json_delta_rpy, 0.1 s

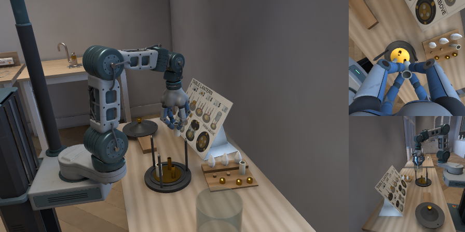R 450 77 244, 1 0 -100, 39 -92 1, 20, tips 0 -20 156, 19 0 156, 0 19 156, -20 0 156. Base. Camera 307 -974 785, 12 90 -43, 99 -15 -5

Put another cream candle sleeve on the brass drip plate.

{"arm": {"position": {"x": -9.3, "y": 3.1, "z": -19.6}, "rotation": {"roll": 0.2, "pitch": 0.1, "yaw": -1.0}, "grip": 0.03}}
